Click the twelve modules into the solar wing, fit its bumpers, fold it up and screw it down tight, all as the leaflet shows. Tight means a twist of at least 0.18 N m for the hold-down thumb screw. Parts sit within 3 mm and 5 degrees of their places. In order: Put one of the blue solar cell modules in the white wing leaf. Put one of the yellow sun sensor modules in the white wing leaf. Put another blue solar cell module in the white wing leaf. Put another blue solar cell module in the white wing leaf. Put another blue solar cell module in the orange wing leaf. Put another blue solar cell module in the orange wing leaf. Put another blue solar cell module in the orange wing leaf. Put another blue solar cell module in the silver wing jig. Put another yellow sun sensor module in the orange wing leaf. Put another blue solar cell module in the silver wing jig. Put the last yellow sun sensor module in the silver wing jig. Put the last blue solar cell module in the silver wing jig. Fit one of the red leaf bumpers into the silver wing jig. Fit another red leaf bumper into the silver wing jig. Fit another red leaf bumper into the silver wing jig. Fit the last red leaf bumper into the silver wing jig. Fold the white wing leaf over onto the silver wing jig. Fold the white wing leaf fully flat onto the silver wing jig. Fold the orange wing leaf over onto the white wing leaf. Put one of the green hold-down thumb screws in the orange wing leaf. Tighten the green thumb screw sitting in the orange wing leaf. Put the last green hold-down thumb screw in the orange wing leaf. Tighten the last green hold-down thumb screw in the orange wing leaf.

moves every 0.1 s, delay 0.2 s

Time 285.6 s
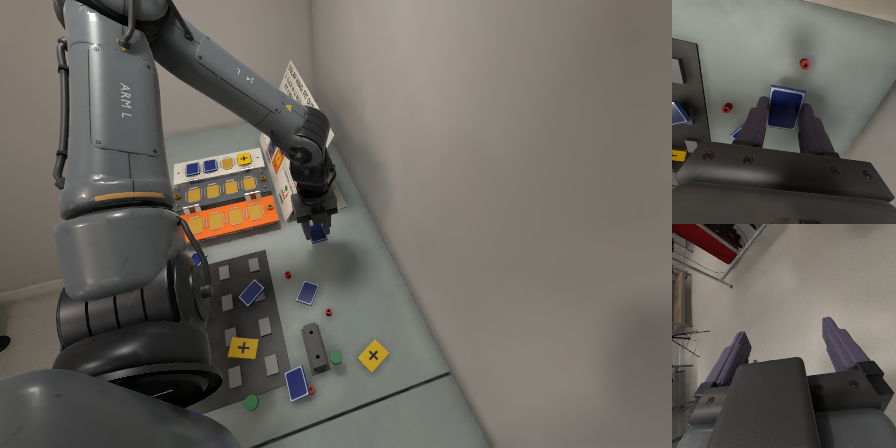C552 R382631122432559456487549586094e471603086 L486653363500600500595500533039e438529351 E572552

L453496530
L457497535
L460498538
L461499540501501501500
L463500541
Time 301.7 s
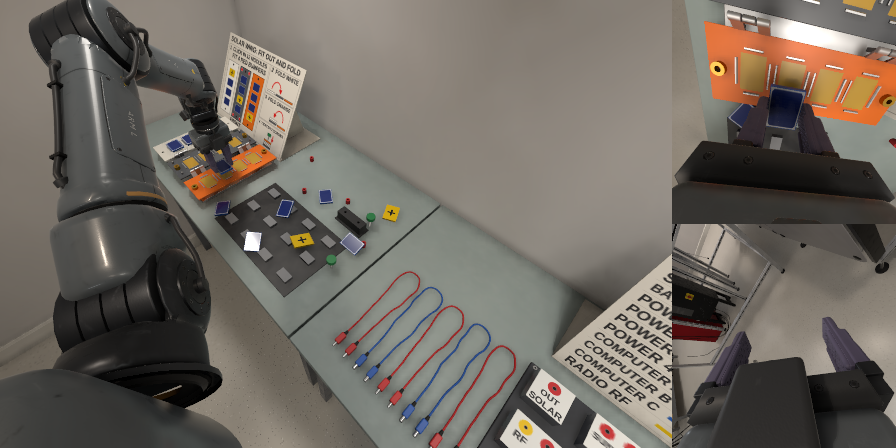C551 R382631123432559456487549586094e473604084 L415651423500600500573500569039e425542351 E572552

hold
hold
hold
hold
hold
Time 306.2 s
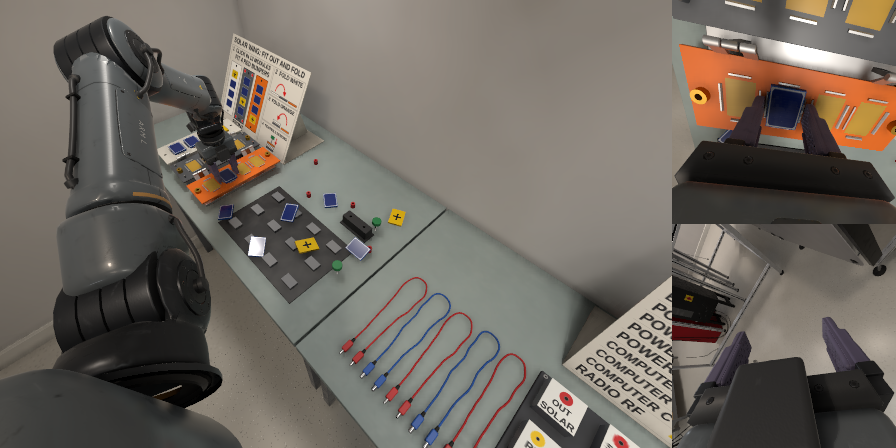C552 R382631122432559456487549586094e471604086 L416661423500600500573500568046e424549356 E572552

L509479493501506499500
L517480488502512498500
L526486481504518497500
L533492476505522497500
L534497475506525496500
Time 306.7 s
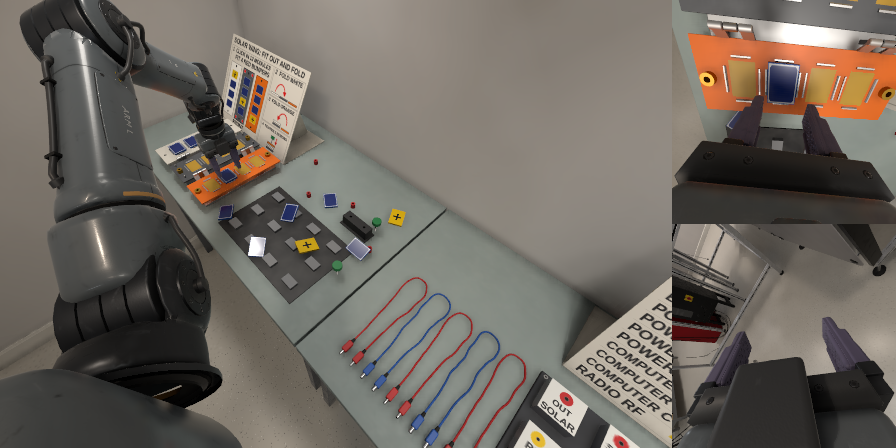C552 R382631123432559456487549586094e471604086 L420653421501600502579498561051e423540352 E572552

L534501475507527496500
L536503474508527497500
L539504472508525498500
L540505471507523498500
L539506471507521499500
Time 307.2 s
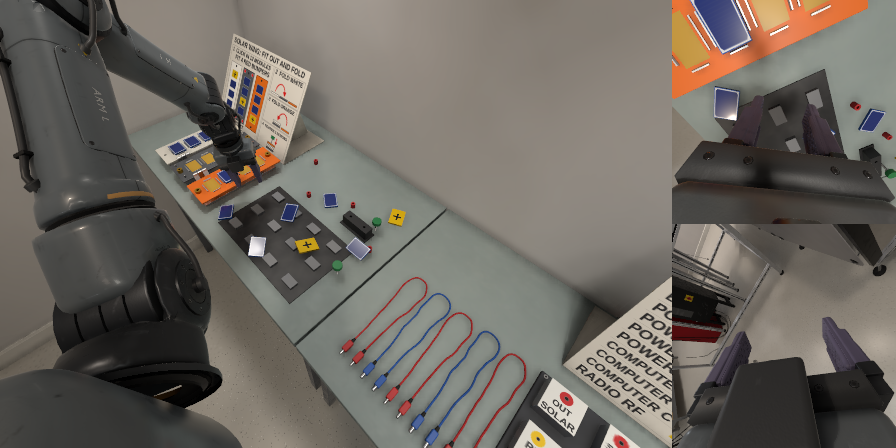C552 R382631122432559456487549586094e471604086 L441651406511599513598487512051e423527345 E572552

L537506472507518499500
L533506474506515499500
L526505480504512500500
L518503487503508500500
L509501494
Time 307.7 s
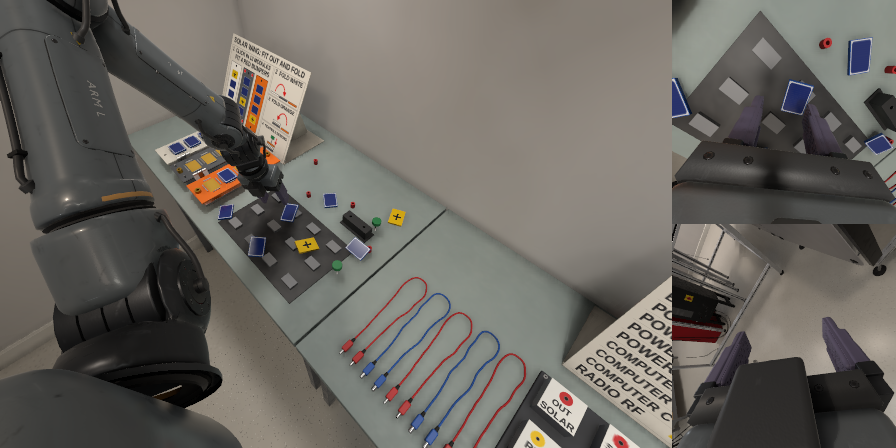C552 R382631122432559456487549586094e471604086 L461655390518596520596487476051e425523343 E572552

L502500499500501500500
hold
hold
L502508502499500499500
L503516505499500498500
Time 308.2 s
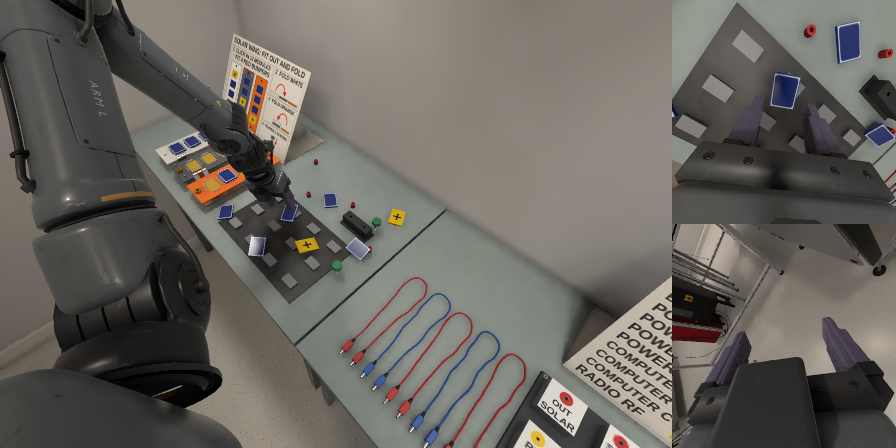C552 R382631123432559456487549586094e471604086 L464655388519596521595488470051e426523343 E572552

L503518505
L503517505499500499500
L504516504
L504515503
L503512502
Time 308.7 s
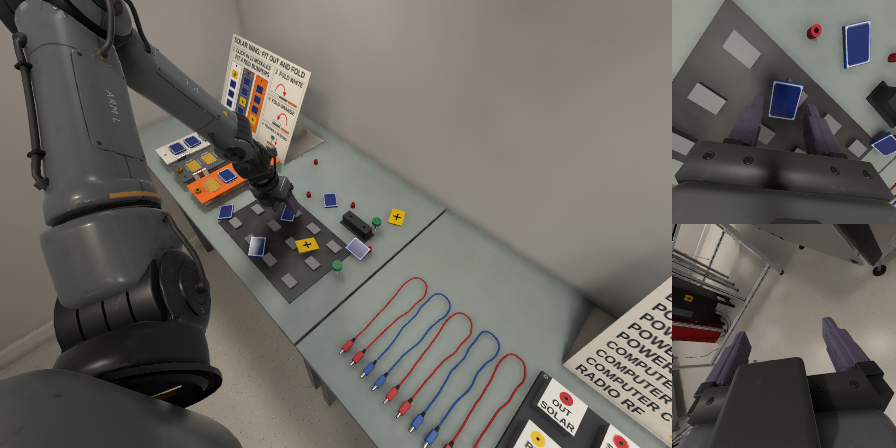C552 R382631123432559456487549586094e471604086 L466663391521596519594485471051e426530348 E572552

L501509502
L500505501
hold
hold
L500500500500500500486
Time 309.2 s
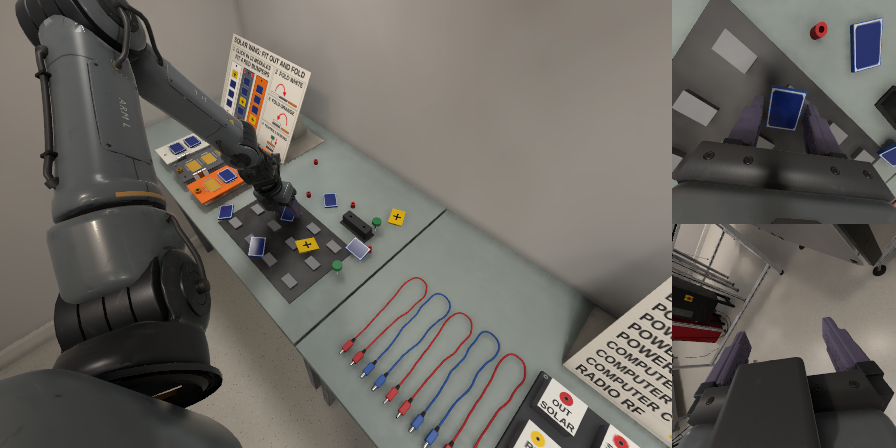C552 R382631123432559456487549586094e471604086 L467668391521596519594485471051e426535351 E572552

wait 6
L500500500500500500497
hold
hold
L498490498
L495479497500499500500
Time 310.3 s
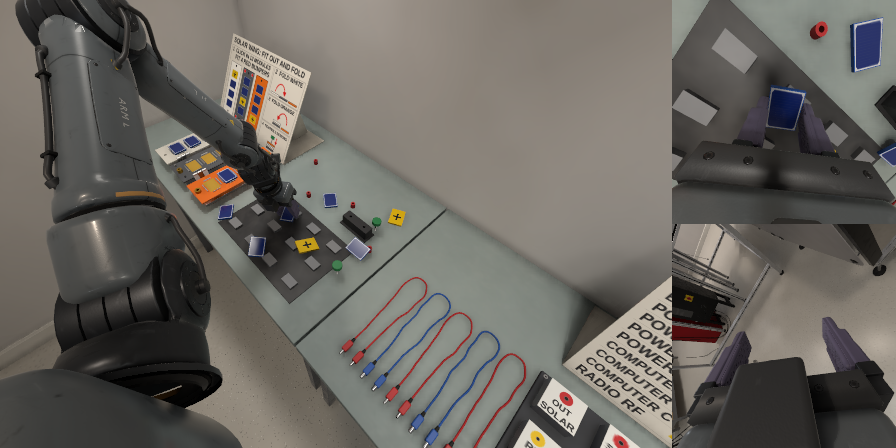C552 R382631123432559456487549586094e471604086 L467668391521596519594485471039e426535351 E572552

L490474504498495500500
L486475513496490500500
L481479528494484501500
L477484539492479501500
L476487544491477501500
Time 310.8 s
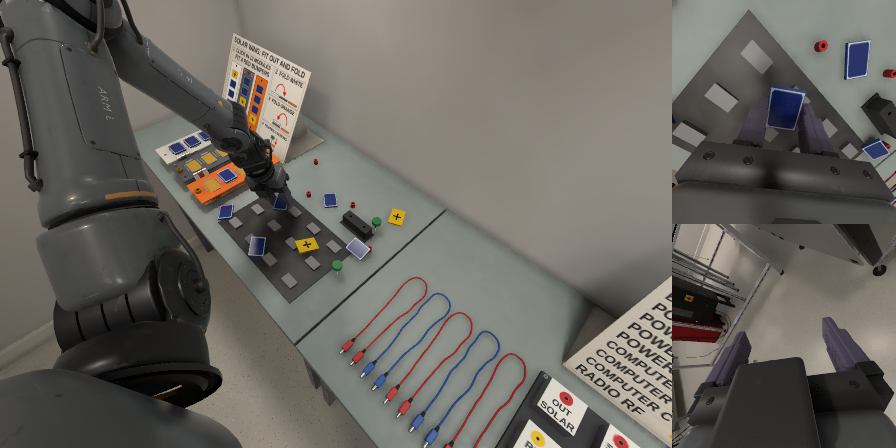C552 R382631122432559456487549586094e471604086 L462657395519597517597484482039e425527346 E572552

L475490545492477502500
L475493545493476503500
L476495545493475503500
L476498546493474504500
L476500545494474505500
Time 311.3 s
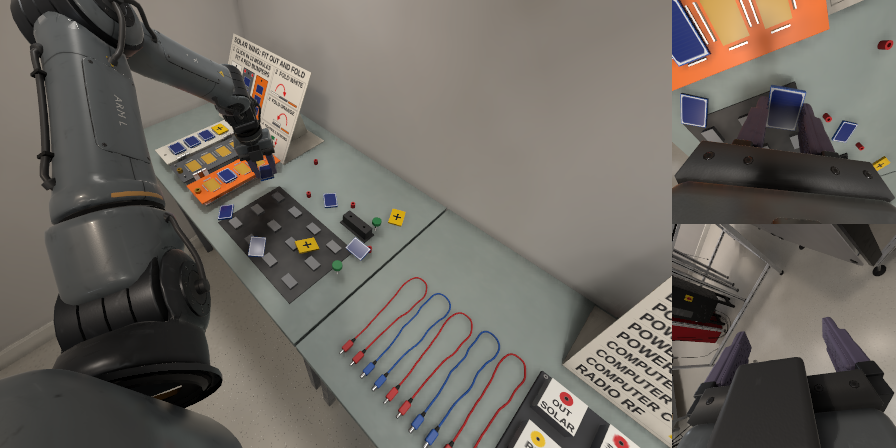C552 R382631123432559456487549586094e471604086 L448651419510599509595488528039e426534350 E572552

L481503534496479504500
L488505522497486503500
L490506517498489503500
L491506516499490502490
L493511512499494501490
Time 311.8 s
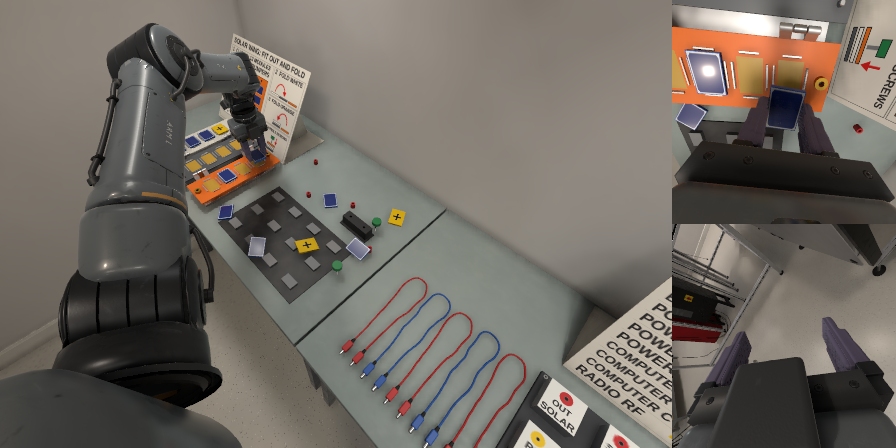C552 R382631123432559456487549586094e471604086 L439652436503600501579497561039e436552360 E571552

L496514508500498501490
L498511504
L500504502
hold
hold
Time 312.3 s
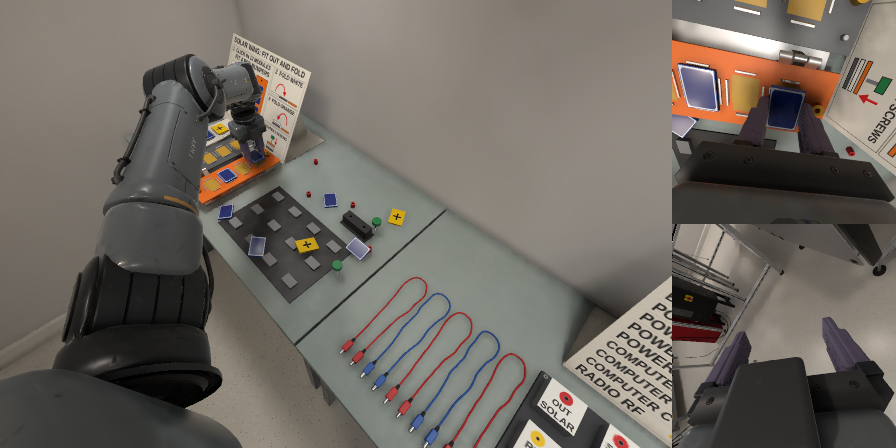C552 R382631122432559456487549586094e471604086 L436657442500600500573500568039e442563363 E572552

hold
hold
L500503500
L500507500
L500508500501500500500
L500508500
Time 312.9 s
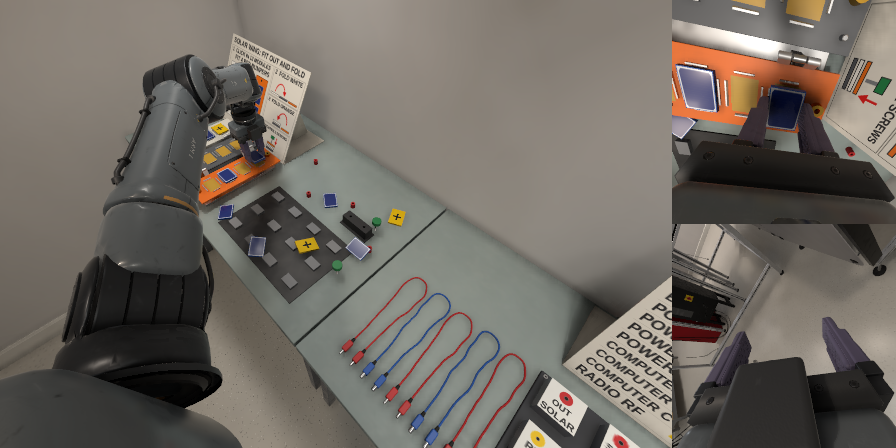C552 R382631122432559456487549586094e471604086 L436657442500600500573500568039e442563363 E572552

L500507500
L500507500
L500508499
L500511499
L500511499
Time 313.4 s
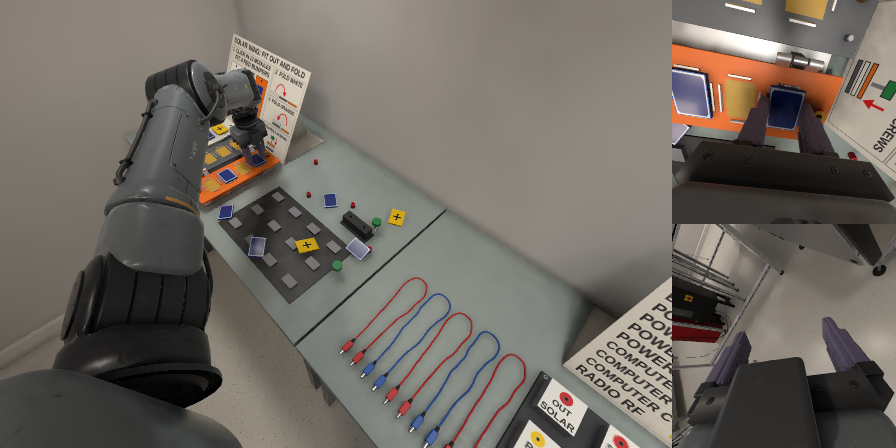C552 R382631123432559456487549586094e471604086 L436661442500600501573499568039e442565363 E571552

L499512499
hold
L499511499
L499508499
L499505499
L500503500
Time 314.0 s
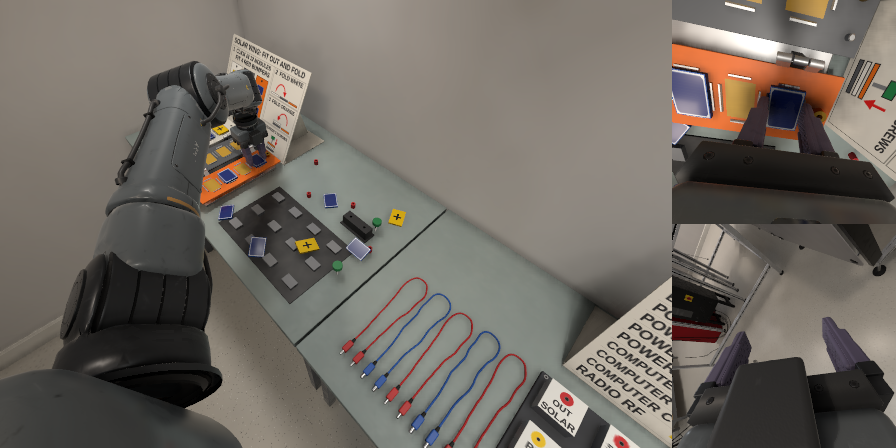C552 R382632123432559456487549586094e471604086 L436661442500600500573500568039e442565363 E572552

L500501500
hold
hold
L500501500500501500510
L500501500500501500507
hold
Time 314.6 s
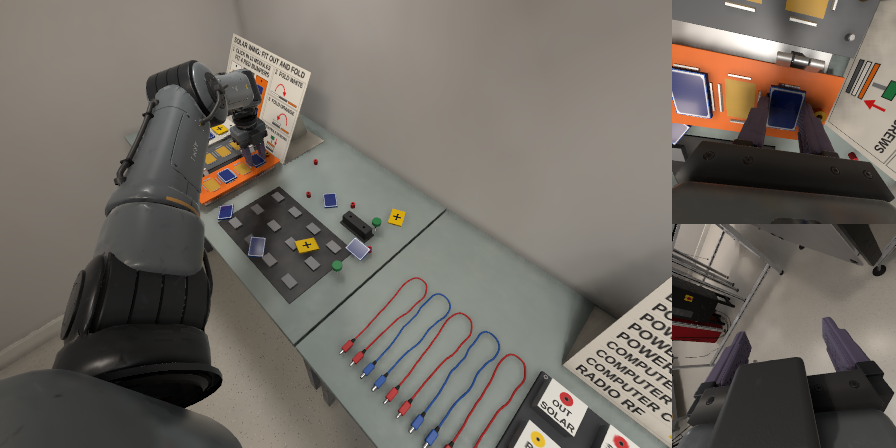C552 R382631123432559456487549586094e471604086 L436661442500600500573500568039e442565363 E572552

hold
hold
hold
L500499499
L500490499
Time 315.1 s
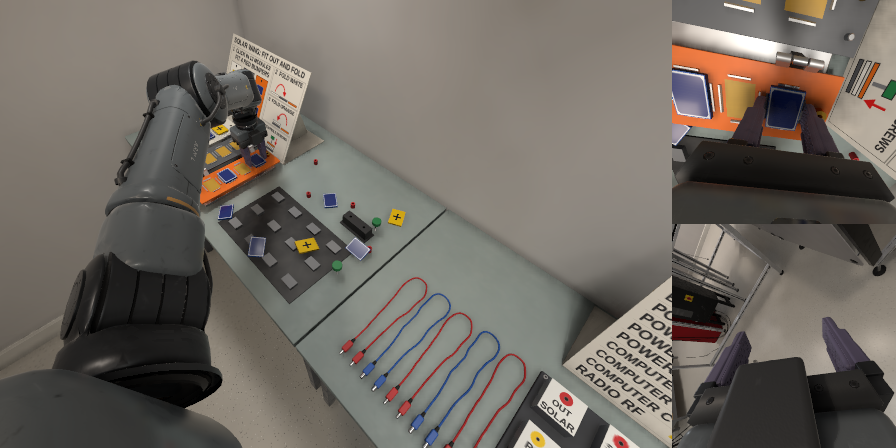C552 R382631123432559456487549586094e471604086 L436661442500600500574500568045e442565363 E571552

L501481498500500500505
L502480493501502501500
L503485485501504501500
L504488481500505501500e489470492
L504491475500507502500e490466489
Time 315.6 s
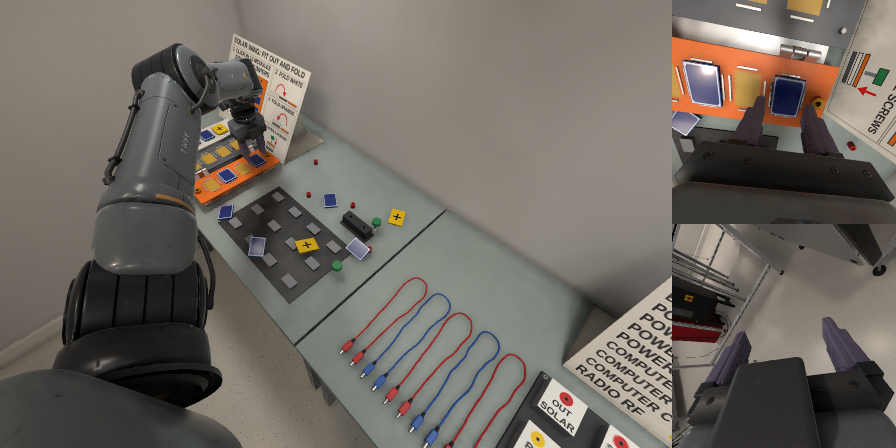C552 R382631123432559456487549586094e471604086 L436654440499600502575499566046e440559362 E572552

L506493463500511503500e485461484
L508496451500515503500e482459480
L508499446501516504500
L509502446500516504500
L510502446500515504500
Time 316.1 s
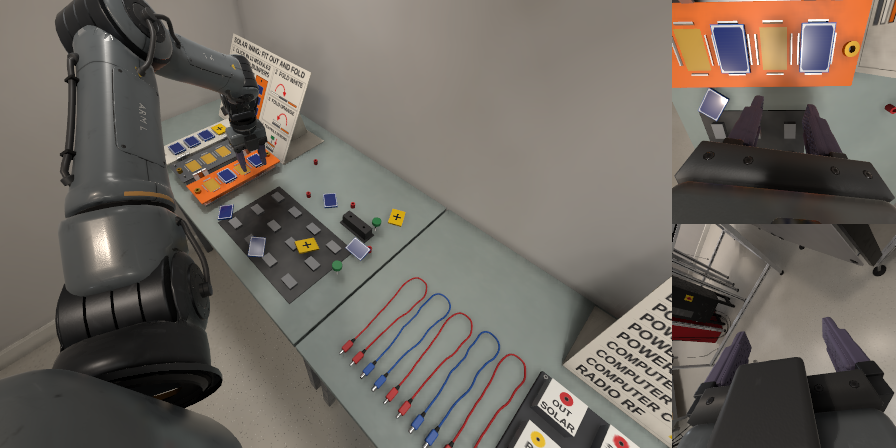C552 R382631123432559456487549586094e471603086 L439650423496600503585502552051e432539355 E571552

L510503447500513503500
L510504446499512503500
L510505446499511503500
L510505447499510503500
L509505448499510503500
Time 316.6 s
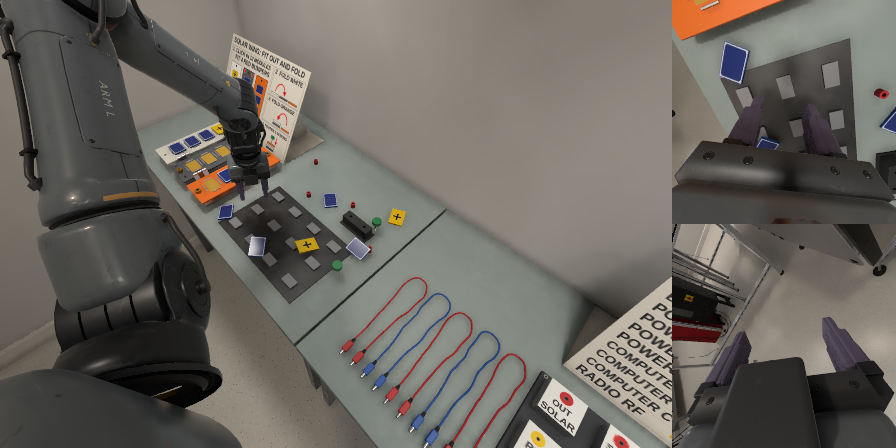C552 R382631122432559456487549586094e471603086 L445652391489599507596509526051e429524345 E572552

L509505449499511503500
L508504455499510503500
L506503465499508503500
L504502478499506502500
L502501490
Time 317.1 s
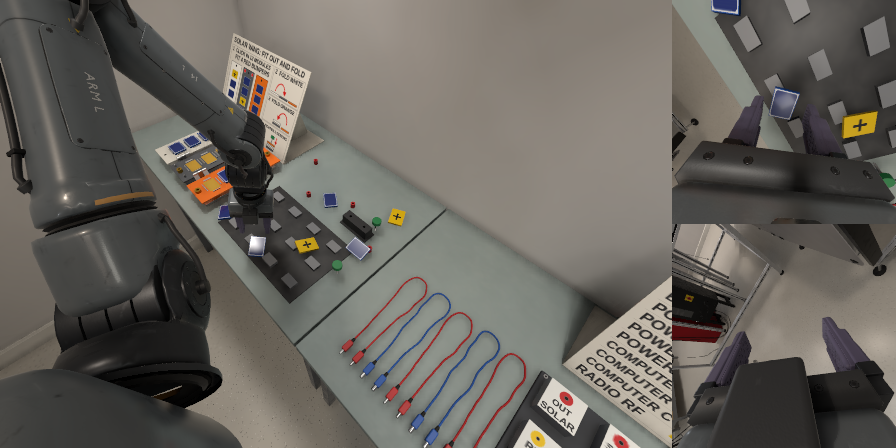C552 R382631122432559456487549586094e471603086 L449654364485599508599515507051e430519341 E572552

hold
hold
L499508501503501499500
L497515502506502499500
L496518501506502500500
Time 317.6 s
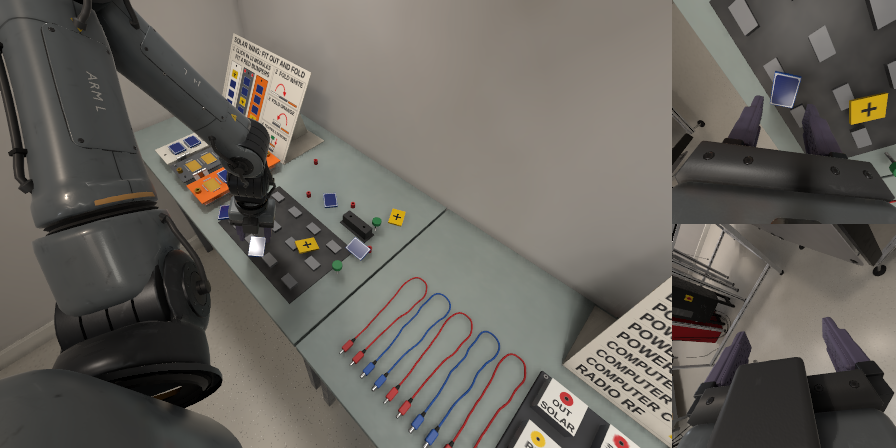C552 R382631123432559456487549586094e471604086 L450655360484598509599516503051e430519341 E572552

L497518502504502500500
L498517503502501500500
L497516503
L497514502501500500500
L498510502
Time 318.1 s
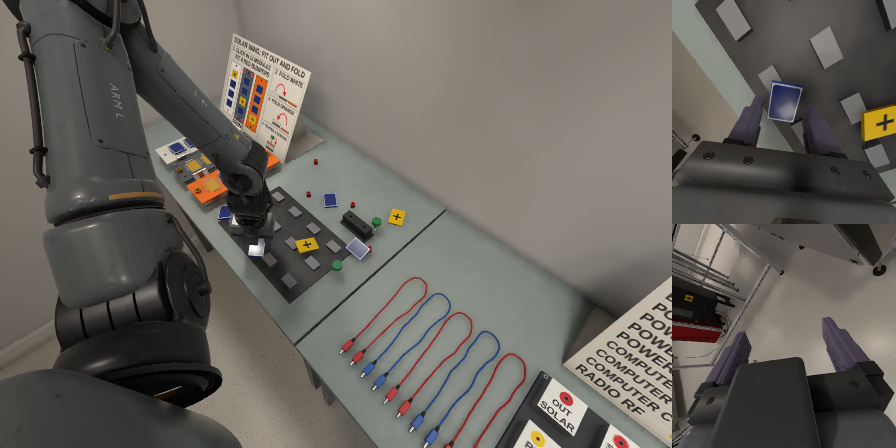C552 R382631123432559456487549586094e471604086 L449664361485597517599515501051e431526347 E572552

L499505501
hold
hold
L501500500500500500486
hold
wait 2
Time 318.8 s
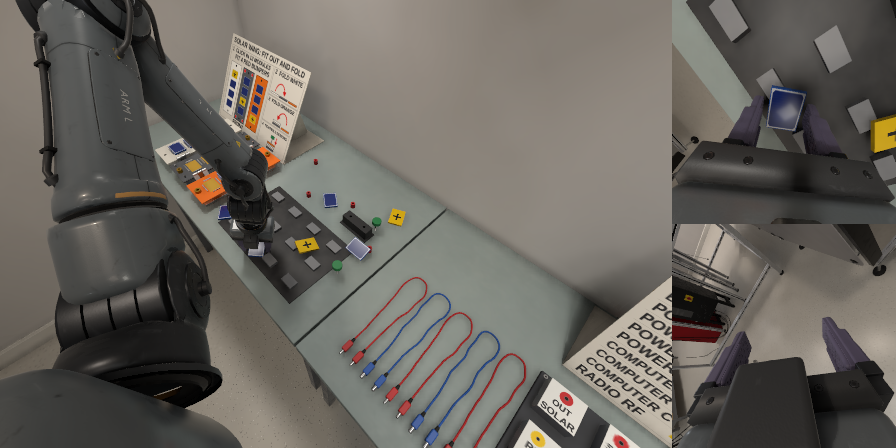C552 R382631123432559456487549586094e471604086 L448668362485597518599515501051e431530350 E572552

hold
hold
L500500500500500500497
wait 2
L501489498
L502478498
L500473508499496498500e500474481
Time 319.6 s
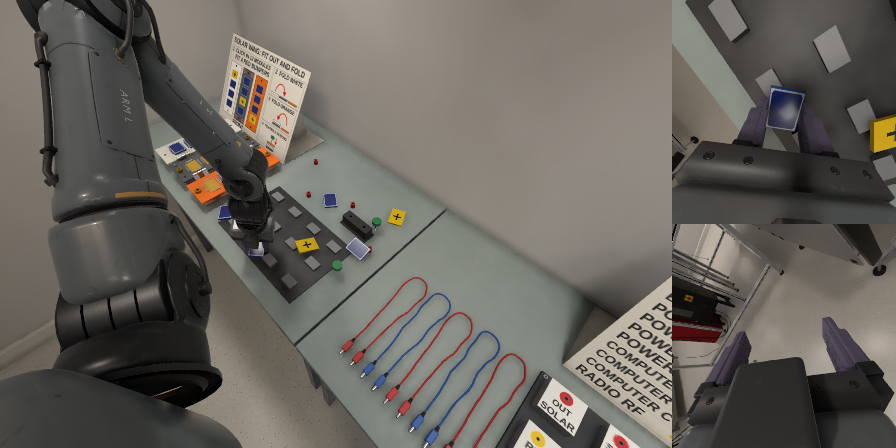C552 R382631123432559456487549586094e471604086 L448668362485597517599515501039e431530350 E572552

L496474520499492497500
L490479536499489496500
L485486546498487495500
L483491550498486495500
L483492551498485496500
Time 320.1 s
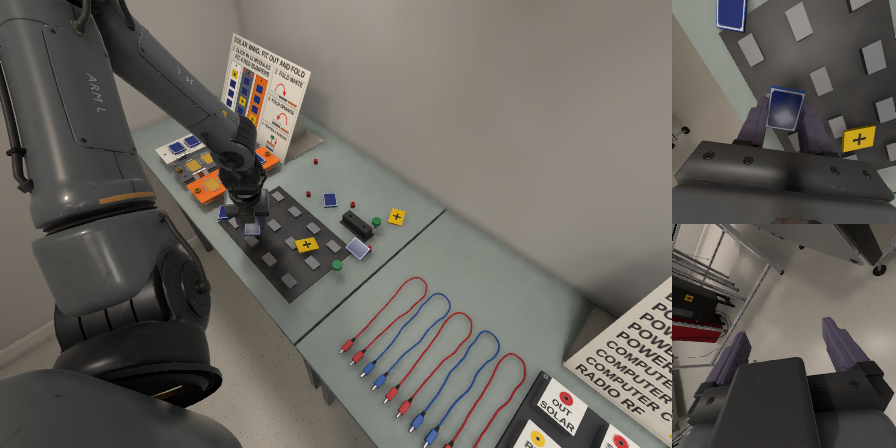C552 R382631122432559456487549586094e471603086 L445655373488598514598510514039e429519341 E571552

L484493551498486496500
L484493551499486496500
L483495551499486496500
L483496551498485496500
L483498551497484496500
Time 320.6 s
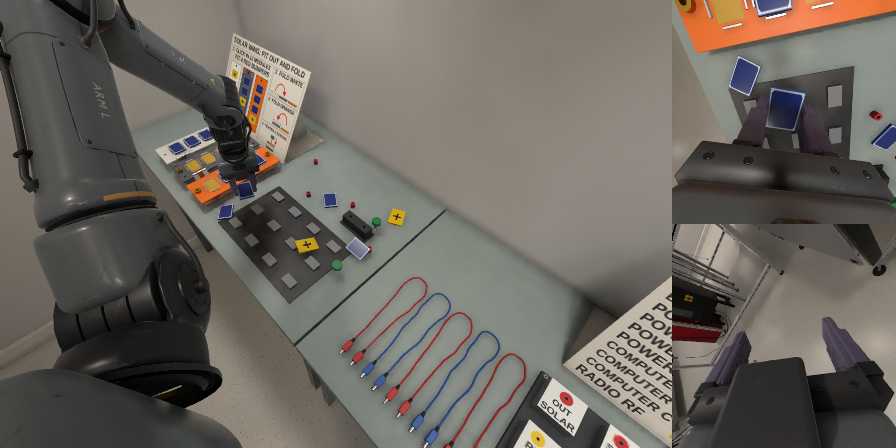C552 R382631123432559456487549586094e471604086 L436651401493599508592503540039e426525344 E571552

L483501551497484496500
L485504548498485497500
L487508541498487498490
L491513527499492499490
L495517513500497500490
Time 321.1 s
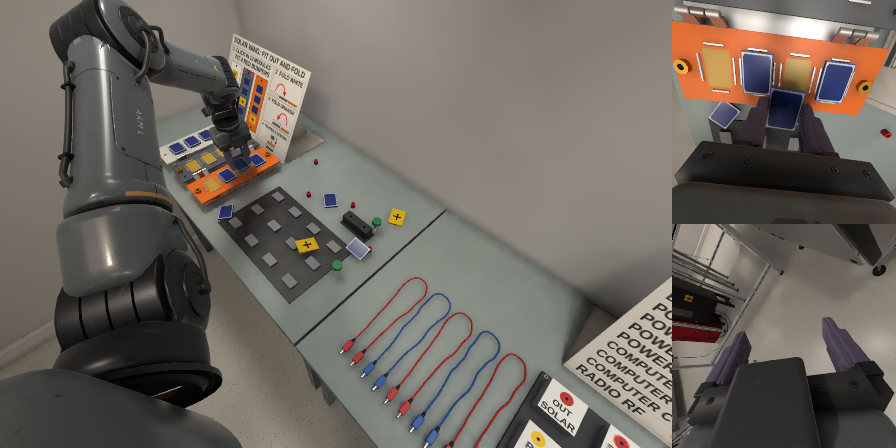C552 R382631123432559456487549586094e471604086 L428651425499600501578500563039e428542355 E572552

L498511505501499500500
L500504502
hold
hold
hold
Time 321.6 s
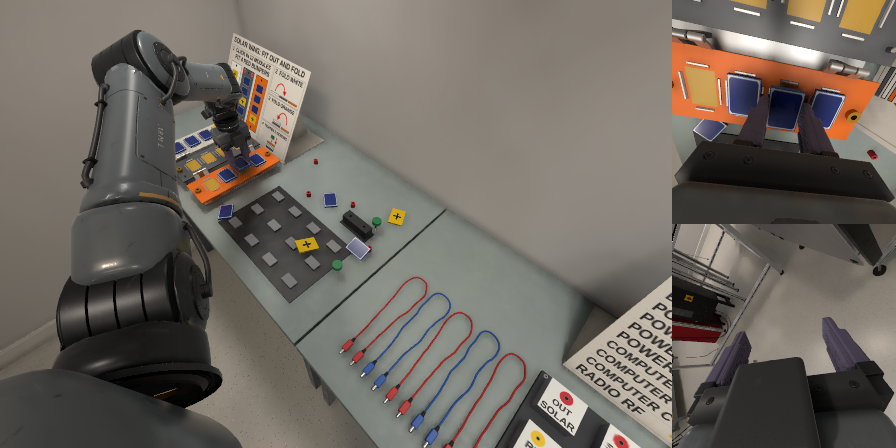C552 R382631122432559456487549586094e471603086 L426657433500600500573500569039e431554359 E572552

hold
L500504500
L500507500500501500500
L500509500
L500509500
L500508500
